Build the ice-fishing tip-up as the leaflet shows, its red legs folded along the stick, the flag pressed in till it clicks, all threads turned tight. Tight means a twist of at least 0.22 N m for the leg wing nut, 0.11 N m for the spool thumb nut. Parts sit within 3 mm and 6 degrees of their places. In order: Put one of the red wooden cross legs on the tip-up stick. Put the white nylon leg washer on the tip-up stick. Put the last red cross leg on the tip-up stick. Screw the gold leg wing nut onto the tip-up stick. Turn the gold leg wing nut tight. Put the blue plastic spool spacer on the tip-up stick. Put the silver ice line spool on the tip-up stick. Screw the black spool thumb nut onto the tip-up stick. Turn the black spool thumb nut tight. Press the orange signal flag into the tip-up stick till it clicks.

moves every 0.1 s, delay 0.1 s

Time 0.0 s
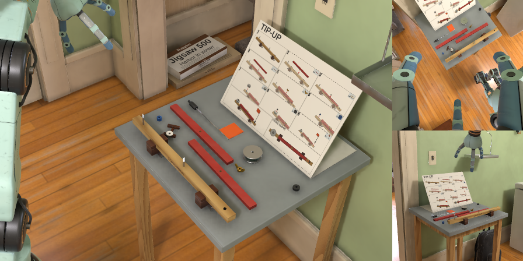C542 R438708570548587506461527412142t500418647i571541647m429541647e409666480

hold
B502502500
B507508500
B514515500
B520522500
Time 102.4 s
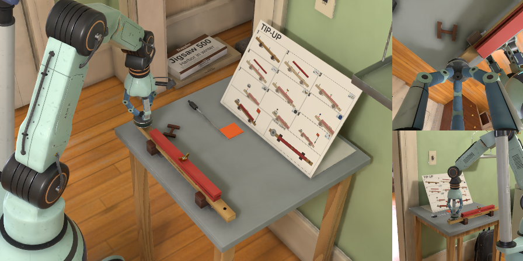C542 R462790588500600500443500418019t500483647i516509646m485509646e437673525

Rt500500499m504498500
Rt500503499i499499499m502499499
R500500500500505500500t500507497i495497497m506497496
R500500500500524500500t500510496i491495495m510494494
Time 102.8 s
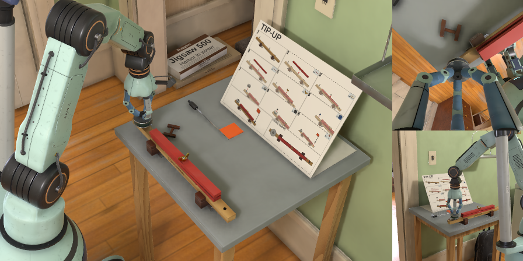C542 R462790588500600500446500416016t500484647i514508647m486508647e437673524

R500500500500544500500t500510496i490494495m511494494
R500500499500553500500t500509496i489495495
R500500500500555500500m510493495
R499499500500554500500
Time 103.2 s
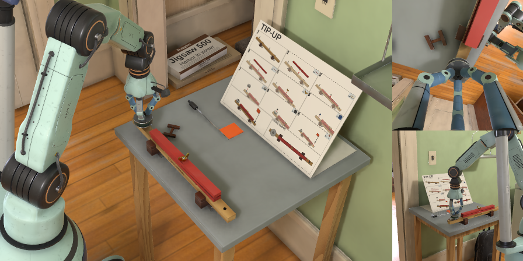C542 R462790588500600501406501466014t500485647i514507646m487508646e437673524

R499499500500555500500m509492495
R500500500500555500500
R500500500500554501500
R500500500500555501500
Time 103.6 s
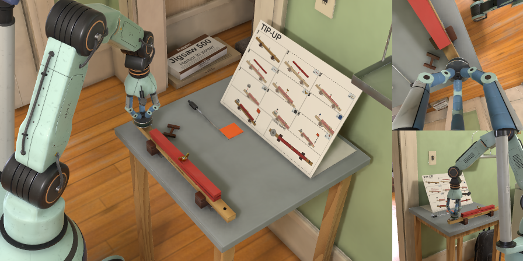C542 R462790588501600500411500546014t500485647i514507646m487508646e437673525

R500500500500556500500
R499500500500555500500
R500500500500555500500
R500500501500554500500
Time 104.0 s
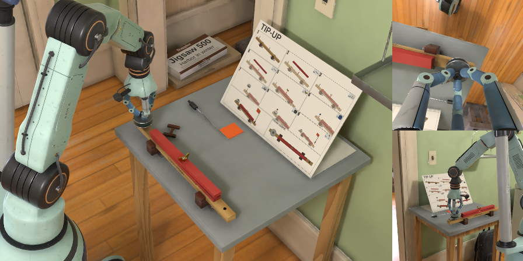C542 R462790588500600500485500599014t500485647i513507646m487508646e437673525

R500500501500555500500
R500500500500555500500
R500500500500554500500
R500500500501554500500
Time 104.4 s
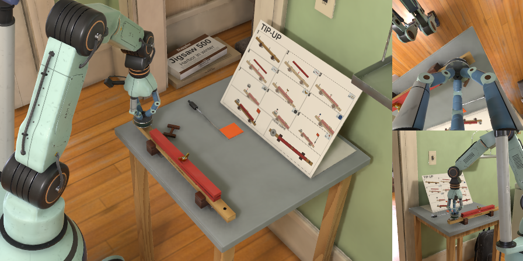C542 R462790588500600500556500583014t500485647i513507646m487507646e437673525

R500500500501555500500i489497495
R500500500500555500500
R501500500500554500500
R501500500500554500500
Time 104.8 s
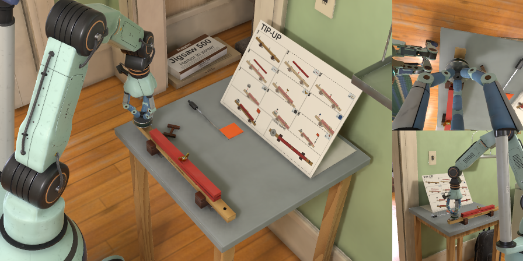C542 R461790588500600500599500515014t500485647i513508646m487507646e437673525

R500500500500555500500
R500500500500555500500
R500500500500555500500
R500500500500555500500
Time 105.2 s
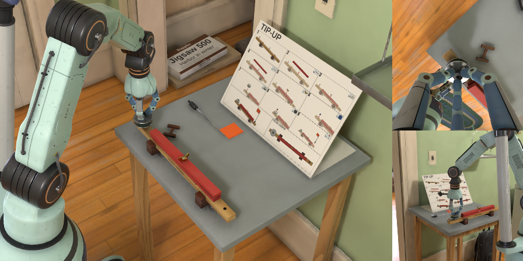C542 R462790588500600500577500437014t500485647i513508646m487507646e437673525

R500500500500555500500t500507497i492497496m507495496
R500500499500554500500t500502499i497499499m503498499
R500500499500551500500t500499500i501500500m499500500
R500500500500531499500t500497500i503502500m497502500
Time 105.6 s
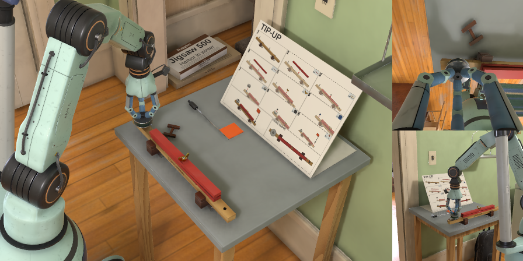C542 R462790588500600500497500400016t500484647i514508646m486508647e437673525

R500500500t500495500i504503500m495502500
R500500500500502500500t500494500i505504500m495503500
Rt500496500
Ri502501500
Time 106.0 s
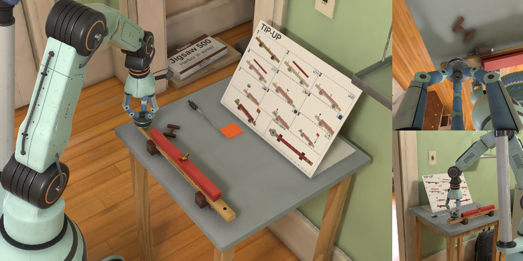C542 R462790588500600500487500401027t500478647i519511646m481510647e437673525

R500500500500493500500m500501500
R500500500500472500500
R500500500500453500500
R500500500500447500500
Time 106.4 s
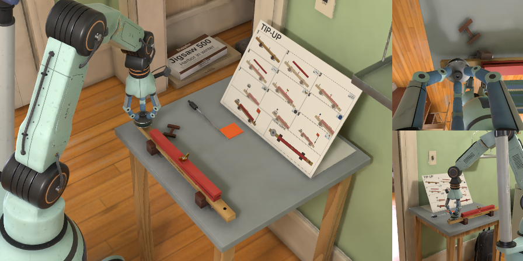C542 R462790588500600500515500401028t500478647i519511646m481511647e437673525

R500500500500445500500
R500500500500445500500
R500500500500445500500
R500500500500446500500
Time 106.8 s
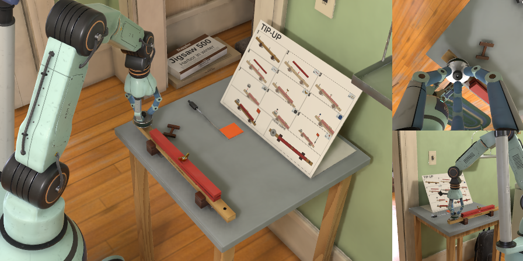C542 R462790588500600500589500454028t500478647i519511646m481511647e437673525

R500500500500446500500
R500500500500445500500
R500500500500446500500
R500500500500445500500
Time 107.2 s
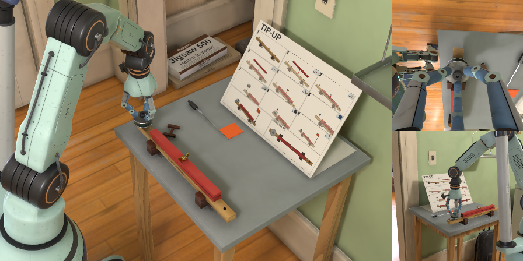C542 R462790588500600500597500525028t500478647i519511646m481511647e437673525

R500500500499444500500
R500500500499444500500
R500500500500445500500
R500500500500446500500
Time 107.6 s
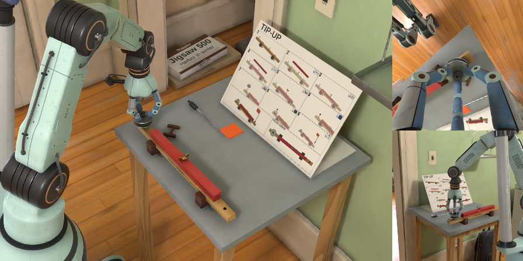C542 R462790588500600500536500593028t500478647i519511646m481511647e437673525

R500500500500446500500
R500500500500445500500
R500500500500445500500
R500500500500445500500
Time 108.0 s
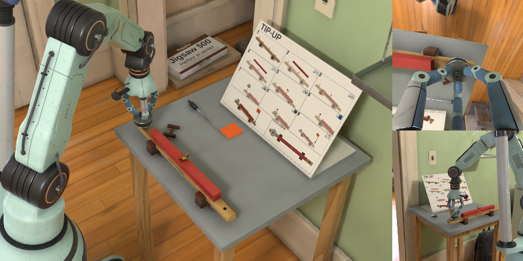C542 R462790588500600500455500589028t500478647i519511646m481511647e437673525

R500500500500446500500
R500500500500445500500
R500500500500446500500
R500500500500445499500
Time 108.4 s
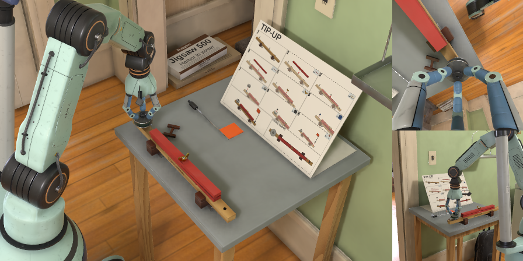C542 R462790588500600500404500527028t500478647i519511646m481511647e437673525

R500500500500445499500
R500500500500445500500
R500500500500446500500t500506500i496498500m505497500
R500500500500445500500
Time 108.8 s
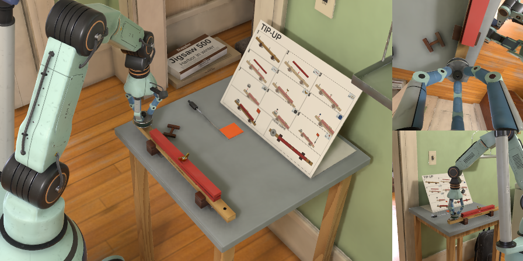C542 R462790588500600500410500455028t500478647i519511646m481511647e437673525

R500500500500452500500t500506500i496498500m505497500
R500500500500474500500t500506500i496497500m505497500
R500500500500492500500t500506499i496497500m505497499
R500500500500499500500t500501499i496497500m501500499
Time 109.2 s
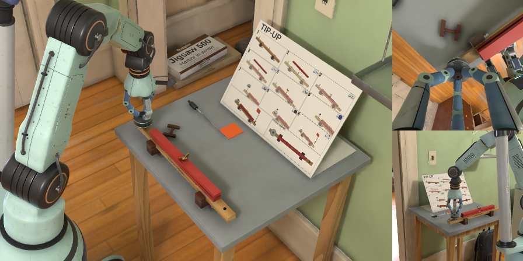C542 R462790588500600500447500415016t500485648i515508647m486508648e437673525

Rt500504498i497499499m504497498
R500500499500507500500t500507497i493496496m509495496
R500500500500528500500t500509496i493496495m510494495
R500500500500546500500
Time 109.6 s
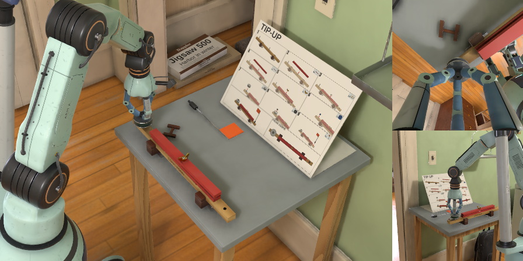C542 R462790588500600500432500427015t500485647i514508647m487508647e437673525

R500500500500553500500t500509496i492496496m510494495
R500500499500555500500t500509496i490495495m510494494
R500500499500555500500t500510496i489494495m511493494
R500500499500554500500
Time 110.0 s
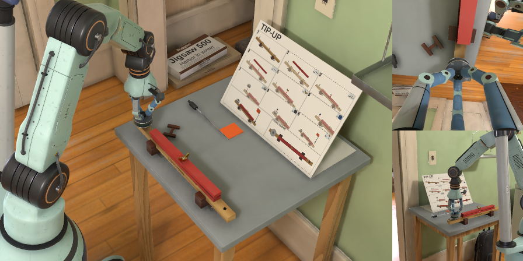C542 R462790588500600500401500489014t500486647i514508646m487508647e437673525

R499500499500555500500t500510495
R499500500500555500500i489495494
R499500500500555501500
R499500500500555501500
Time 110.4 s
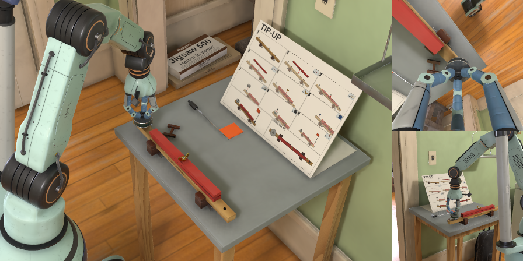C542 R462790588500600500433500574014t500486647i513507646m487507647e437673525

R500500500500555500500
R499499500500554500500
R499499500500554500500
R500500501500554500500
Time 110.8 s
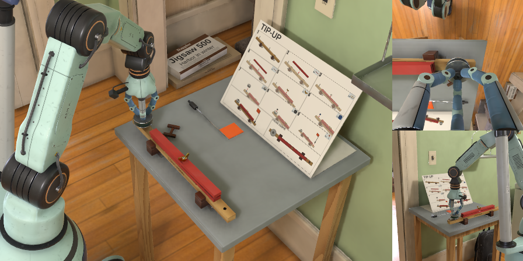C542 R462790588500600500500500600014t500486647i513508646m487507647e437673525

R500500501500554500500
R500499501501554500500
R500500501501556500500
R500500501500556500500
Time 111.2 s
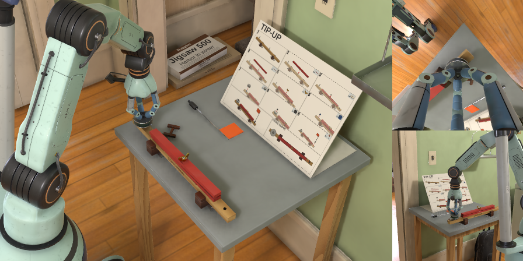C542 R462790588500600500574500567014t500486647i513508646m487507647e437673525

R500499501500554500500
R500500501501555500500
R501500501501554500500
R501499500500555500500
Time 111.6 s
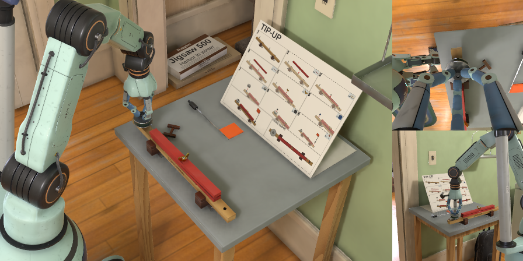C542 R461790588500600500599500490014t500486647i513508646m487507647e437673525

R501500500500554500500
R501500500500555500500
R501499500500555500500
R501500500500555500500t500506497i493496496m508496496
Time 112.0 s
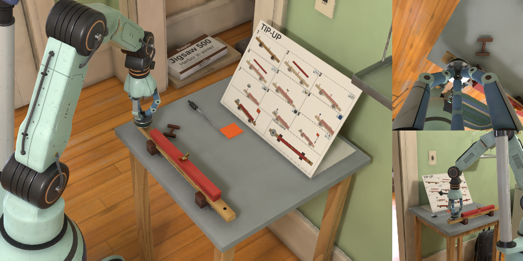C542 R461790588500600500560500420014t500486647i513508646m487507647e437673525

R501500500500555500500t500502499i498499499m502499499
R500499500500548499500t500498500i501501500m499501500
R500500500500527499500t500497500i503502500m497502500
R500500500500509500500t500493500i505503500m494503500
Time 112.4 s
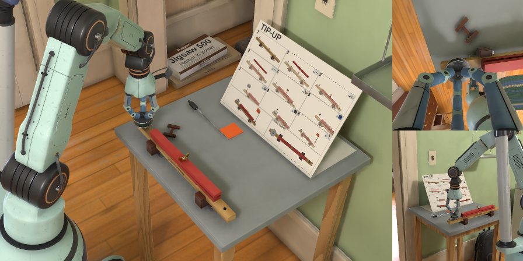C542 R462790588500600500491500400017t500484647i515508646m486508647e437673525

Rt500493499i506504500
Rt500496500i503502501m497502500
R500500499500492500500
R500500499500472500500
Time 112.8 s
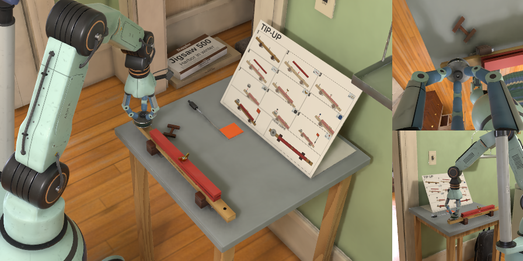C542 R462790588500600500489500401029t500477647i520511647m481511647e437673525

R500500500500454500500
R500500500500446500500
R500500500500445500500
R500500500500446500500
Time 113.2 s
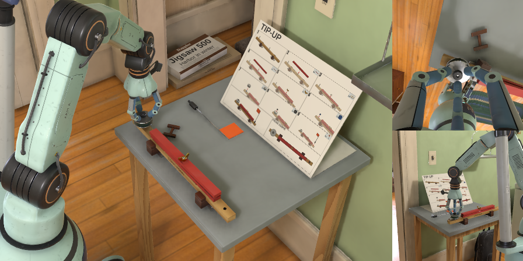C542 R462790588500600500555500417028t500478647i519511647m481511647e437673525

R500500500500446500500
R500500500500445500500
R500500500500446500500
R500500500500446500500
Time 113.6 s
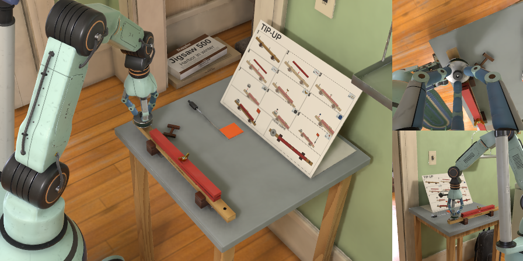C542 R462790588500600500599500485028t500478647i519511647m481511647e437673525

R500500500500445500500
R500500500500446500500
R500500500499445500500
R500500500499446500500
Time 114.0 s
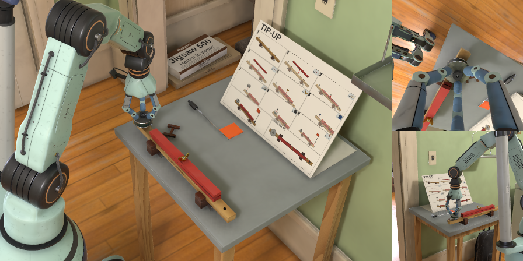C542 R462790588500600500578499563028t500478647i519511647m481511647e437673524

R500500500500445500500
R501500500500446500500
R500500500500445500500
R500500500500446500500
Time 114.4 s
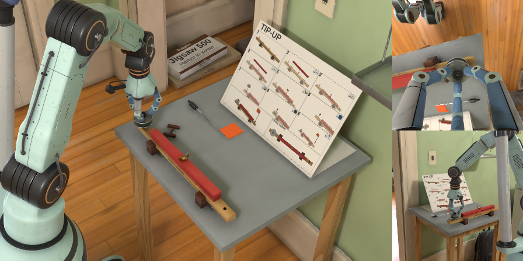C542 R462790588500600500495500600028t500478647i519511647m481511647e437673525

R500500500500446500500
R500500500500445500500
R500500500500445500500
R500500500500446500500
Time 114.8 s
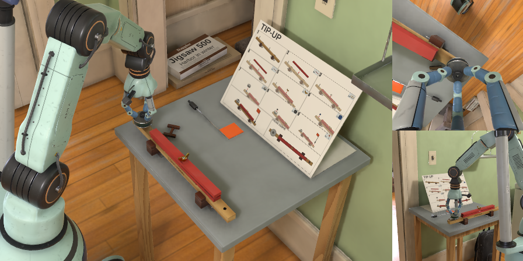C542 R462790588500600500422500562028t500478647i519511647m481511647e437673525

R500500500500446500500
R500500500500445499500
R500500500500445499500
R500500500500445500500
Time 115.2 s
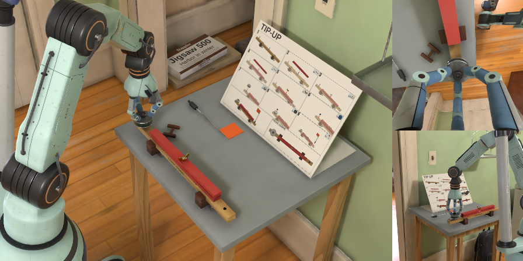C542 R462790588500600500400500495028t500478647i519511647m481511647e437673525

R500500500500446500500t500506500i495497500m505497500
R500500500500445500500
R500500500500452500500t500506500i495497500m505497500
R500500500500474500500t500506500i494497500m505497500
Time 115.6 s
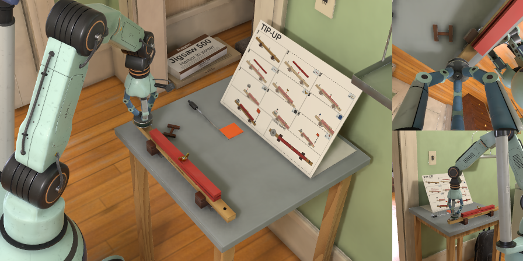C542 R462790588500600500442500419018t500483647i515509647m485509647e437673525

R500500500500492500500t500506500i495497500m505497500
Rt500503498i497498498m503498498
Rt500508495i490493493m511494493
R500501500500507500500t500514492i482489488m518490488
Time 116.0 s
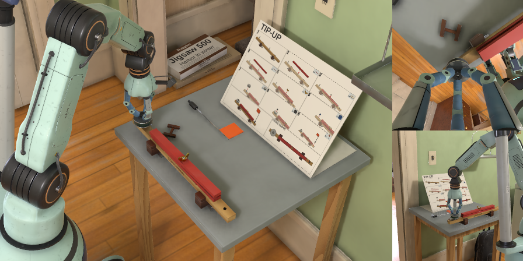C542 R462790588500600500448500415016t500485648i514508648m486508648e437673525

R500500500500528500500t500517491i479487486m521488486
R500499500500546500500i480488487
R500500500500553500500m519487487
R500500500500555500500m518487488
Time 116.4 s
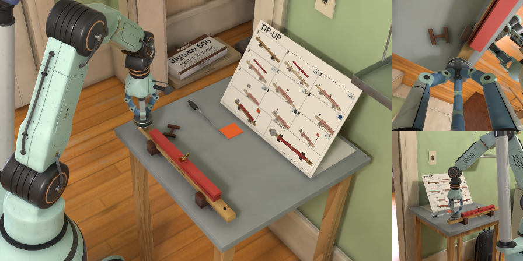C542 R462790588500600500414500449013t500485646i513507646m488508646e437673525

R500499500500555500500
R500499500500555500500
R500499500500555500500
R500499500500555500500
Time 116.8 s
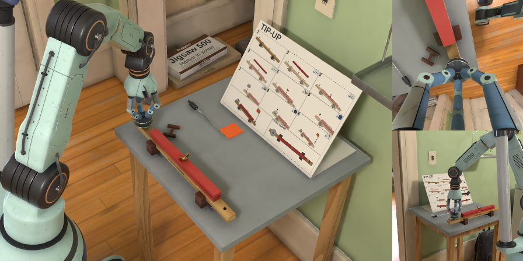C542 R462790588500600500408500540013t500485646i512508646m488508646e437673525

R500499500500555500500
R500499500500554500500
R500499500500555500500
R500499500500554500500
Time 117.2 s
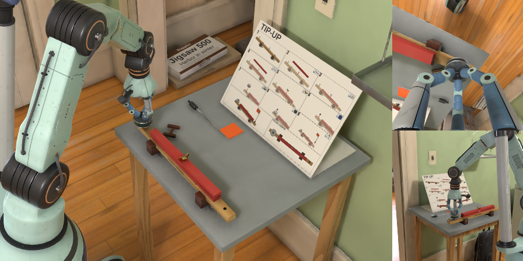C542 R462790588501600500459500591013t500485646i512508646m488508646e437673525

R500499500500554500500i481488488m518486488
R500499500501555500500
R500499500501555500500
R500499500500554500500
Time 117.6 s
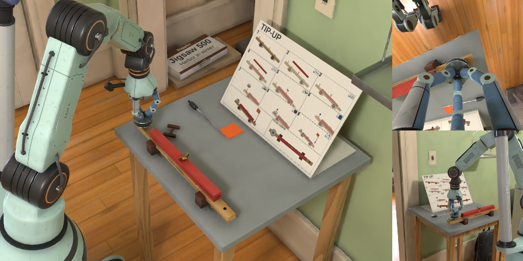C542 R462790588501600500540500592013t500485647i512507646m488508646e437673525

R500500500500554500500
R500499500501554500500
R500499500501555500500
R500500500500555500500
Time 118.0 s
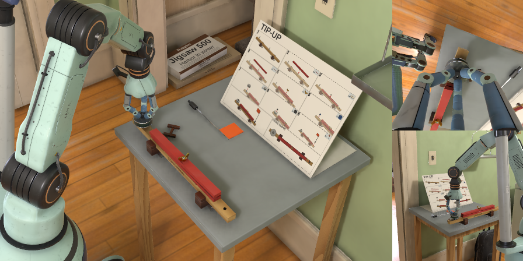C542 R462790588501600500595499532013t500485647i512507646m488508646e437673525

R500499500500555500500
R500499500500555500500m517485488
R500499500500555500500
R500499500501555500500
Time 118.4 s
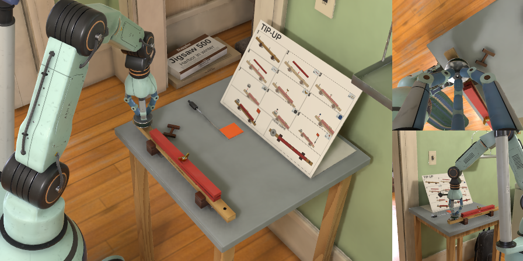C542 R462790588500600500587500451013t500485647i513506646m488508646e437674525

R500499501501555500500
R500499501500555500500i479491488m515483488
R501500501500555500500
R501500500500548500500t500511494i485495492m510490493
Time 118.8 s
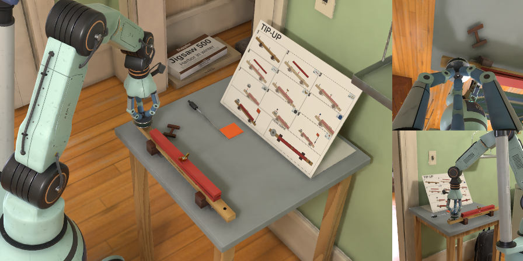C542 R462790588500600500512500401013t500486646i515502646m489509646e437673525

R500499500500528500500t500502499i496501499m503497499
Rt500498500i502505501m498499500
Rt500496500i503506501m495499500
Rt500493500i506507500m492500500
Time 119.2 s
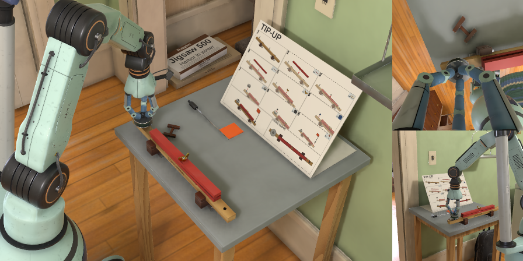C542 R462790588500600500488500401016t500484647i517501647m489512647e437673525

Rt500493500i505507500m492500500
Rt500496500i502506500
Ri499504500m497500500
hold
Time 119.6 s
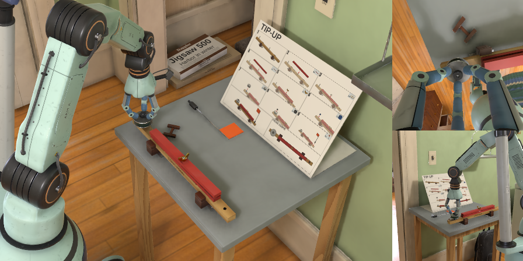C542 R462790588500600500488500401029t500478646i520510647m481511647e437673525

Ri499501500
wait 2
R503488500t500501499i498499499m502499499
R507476501501499500500t500505498i494497497m506497497
R518478504505495499500t500502500i497499499m503499499
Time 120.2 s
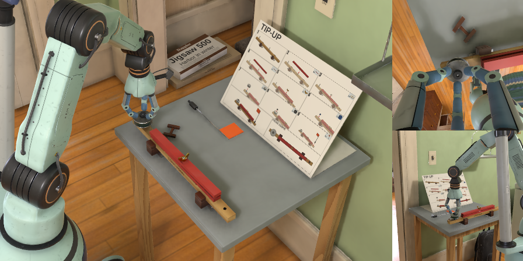C542 R462788588500600500488500401028t500478646i519511647m481511646e436673524

R529487507510491499500t500504499i494497498m506497498
R535494508513488500500t500507497i491495496m509495496
R537498508513487501500t500498501i503502502m497502502
R537500508513488501500
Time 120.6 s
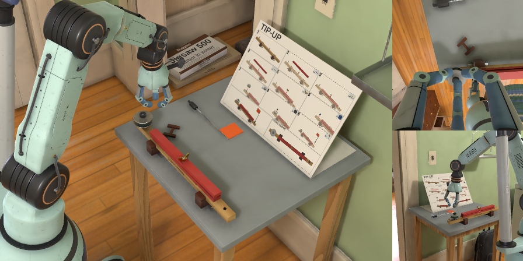C542 R473781591500599513500513401015t500483645i513508644m487508644e438672519

R537500508514488501500
R537501508514487501500i504502501
R538501508514487502500
R538502509514487503500m499500500
